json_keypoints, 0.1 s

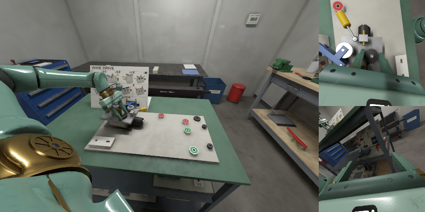R 305 -259 666, 60 79 -7, 76 -60 -26, 110. L 369 491 945, 15 -48 -87, -96 -27 -1, 41. Base. Head 40 36. Camera 160 57 1324, 62 52 -59, 64 -77 0
{"right": {"points": [232.5, -354.0, 675.0, 255.7, -219.8, 683.4, 354.1, -297.6, 649.2]}, "left": {"points": [351.4, 548.8, 1049.4, 339.5, 483.2, 945.1, 398.2, 499.8, 945.7]}, "base": [0.0, 0.0, 0.000], "head": [0.699, 0.629]}

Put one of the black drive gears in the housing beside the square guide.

{"right": {"points": [232.4, -354.1, 674.9, 255.6, -219.9, 683.3, 354.0, -297.7, 649.2]}, "left": {"points": [350.5, 549.0, 1046.8, 343.2, 484.7, 942.6, 392.2, 498.5, 943.1]}, "head": [0.697, 0.629]}
